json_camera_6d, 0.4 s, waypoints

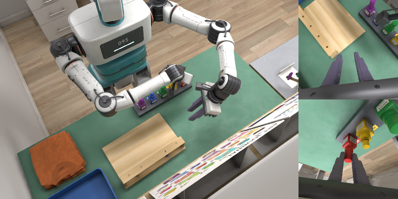R 176 -120 1268, 29 -5 96, -88 -40 25, 20. L 184 63 1074, -38 45 81, -3 -88 47, 33. Base. Camera 1178, -3 -47 -88
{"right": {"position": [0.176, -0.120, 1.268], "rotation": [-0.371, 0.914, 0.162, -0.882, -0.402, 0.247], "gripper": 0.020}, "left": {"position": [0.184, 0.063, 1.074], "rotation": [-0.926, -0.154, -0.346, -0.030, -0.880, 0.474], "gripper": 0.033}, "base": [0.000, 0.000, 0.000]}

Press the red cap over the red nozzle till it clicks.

{"right": {"position": [0.177, -0.116, 1.274], "rotation": [-0.376, 0.913, 0.158, -0.882, -0.405, 0.242], "gripper": 0.000}, "left": {"position": [0.184, 0.063, 1.074], "rotation": [-0.925, -0.155, -0.346, -0.030, -0.880, 0.474], "gripper": 0.033}, "base": [0.000, 0.000, 0.000]}
